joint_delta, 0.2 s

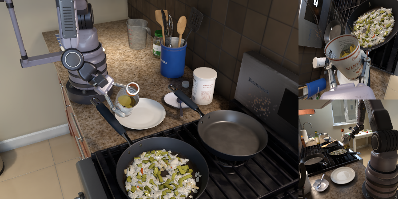R joints 17 38 117 79 46 73, 445 14 222, 36 63 -69, 46 -76 -46, 59. Camera 1083 -213 714, -74 34 -58, 42 91 0

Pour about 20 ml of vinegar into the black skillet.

R459523469442487652490
